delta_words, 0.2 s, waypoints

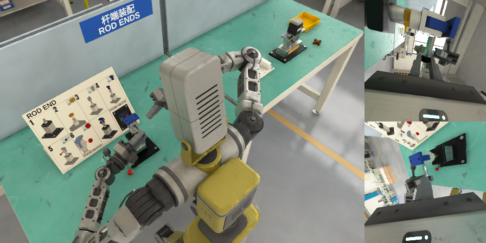R -143 846 751, -65 71 -26, 56 69 47, 0. L -175 906 701, 61 -17 77, -13 -99 -11, 20. Base. Camera 1100, -2 76 65, 100 2 0

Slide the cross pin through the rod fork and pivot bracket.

R away 1 L left 9 up 1 away 10 tipaway 0 close 20 B500500500
